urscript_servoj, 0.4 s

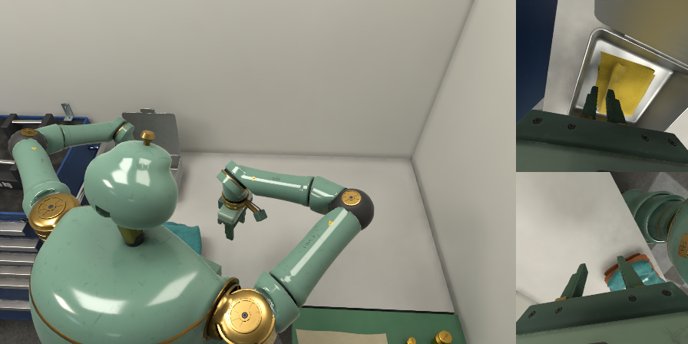R joints 108 21 -99 119 -112 93 -23, 355 -31 202, -2 5 -100, -100 -3 1, 55. L joints 98 68 -116 87 -107 73 -149, 471 460 64, 3 -4 -100, 56 -83 5, 16. Torso joints 326. Base. Camera -177 -402 1131, 59 33 -74, 48 -88 -1
servoj([1.8785, 0.3697, -1.7332, 2.0843, -1.9469, 1.6195, -0.3953]) # right
rq_move(128) # right
servoj([1.7108, 1.1895, -2.0242, 1.5172, -1.8689, 1.2772, -2.5997]) # left
rq_move(218) # left
set_torso([0.326])
set_base([0.000, 0.000, 0.0000])

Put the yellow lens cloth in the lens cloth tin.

servoj([1.8788, 0.3693, -1.7330, 2.0849, -1.9471, 1.6197, -0.3944]) # right
servoj([1.7703, 1.1932, -2.0347, 1.5443, -1.9158, 1.3728, -2.6062]) # left
set_base([0.000, 0.000, 0.0007])
